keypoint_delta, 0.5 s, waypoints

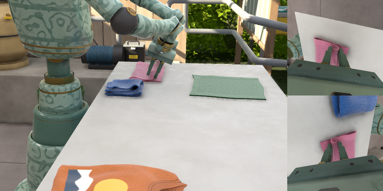R 37 439 1536, -35 93 10, -93 -36 7, 22. L 65 439 1770, -39 92 -3, 91 38 -13, 22. Base. Camera 1269, 0 33 94, 100 0 0

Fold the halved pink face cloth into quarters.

R505493502544505491540519492 L506492498544506499540521498
